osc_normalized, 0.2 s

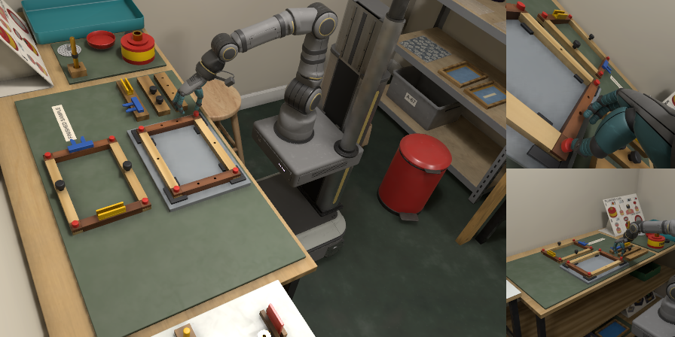R 462 -40 78, -1 0 -100, 100 -9 -1, 34, tips 13 16 105, 20 62 105, 5 62 106. Base. Camera 960 970 985, -43 -56 -71, -86 50 13

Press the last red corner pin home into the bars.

[-0.003, 0.000, -0.049, 0.000, 0.000, 0.000, 0.15, 0.000, 0.000, 0.000, 0.000, 0.000, 0.000, 0.000, 0.000, 0.000, 0.000, 0.000, 0.000]
